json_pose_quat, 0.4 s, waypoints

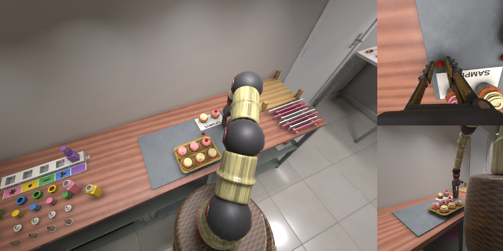R 461 -543 36, 0 0 -100, 33 94 0, 32. Camera 37 137 1045, 47 -36 -81, -61 -79 0
{"arm": {"position": [0.461, -0.543, 0.036], "rotation": [0.000, -0.168, -0.986, 0.000], "gripper": 0.032}}

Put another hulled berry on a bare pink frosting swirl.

{"arm": {"position": [0.461, -0.543, 0.033], "rotation": [-0.001, -0.168, -0.986, 0.001]}}
